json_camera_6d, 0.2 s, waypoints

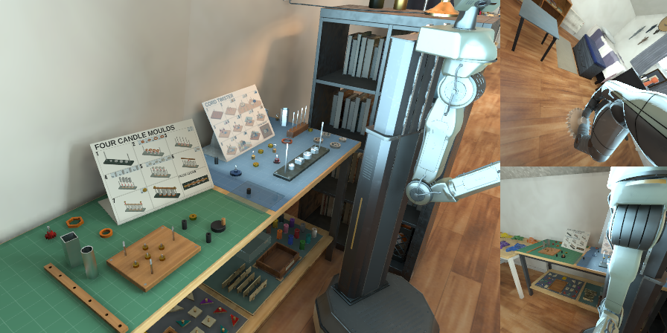R 860 259 1152, -20 88 42, 23 46 -86, 5, tips 21 38 129, 24 70 131, 8 53 79, -13 51 70. Base. Camera 821, 3 -88 -47
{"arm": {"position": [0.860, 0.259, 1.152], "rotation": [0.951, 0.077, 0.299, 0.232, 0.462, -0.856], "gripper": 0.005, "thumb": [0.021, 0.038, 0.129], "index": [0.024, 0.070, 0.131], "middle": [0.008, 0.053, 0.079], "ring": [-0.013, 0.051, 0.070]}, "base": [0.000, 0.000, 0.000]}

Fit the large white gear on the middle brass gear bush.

{"arm": {"position": [0.860, 0.259, 1.151], "rotation": [0.951, 0.077, 0.299, 0.232, 0.463, -0.856], "gripper": 0.000, "thumb": [0.022, 0.042, 0.128], "index": [0.025, 0.067, 0.130], "middle": [0.008, 0.053, 0.079], "ring": [-0.013, 0.051, 0.070]}, "base": [0.008, 0.000, -0.022]}
